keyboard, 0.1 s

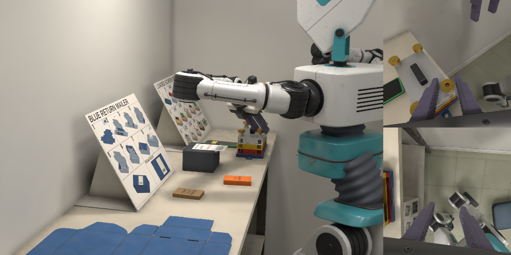R 485 413 2011, 0 100 0, 95 0 -30, 54. L 267 448 1963, 49 69 53, 73 0 -68, 35. Base. Camera 561, 0 22 97, 100 -1 0

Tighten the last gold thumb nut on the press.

L> q2
